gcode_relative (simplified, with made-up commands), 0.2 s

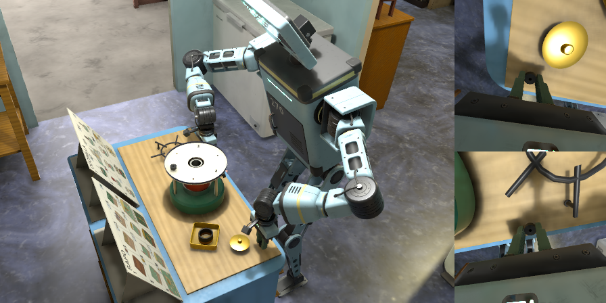R 357 -183 38, 0 0 -100, 0 -100 0, 23. L 380 340 39, 0 0 -100, 1 -100 0, 22. Base. Camera 937 1118 1247, -36 -68 -64, -89 45 2

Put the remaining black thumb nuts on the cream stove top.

T1 G91 G1 X0.7 Y0.3 Z21.0 A0.0 B0.0 C4.5 S0.0
T2 G91 G1 X1.4 Y-4.5 Z20.6 A0.4 B0.2 C5.3 S0.2
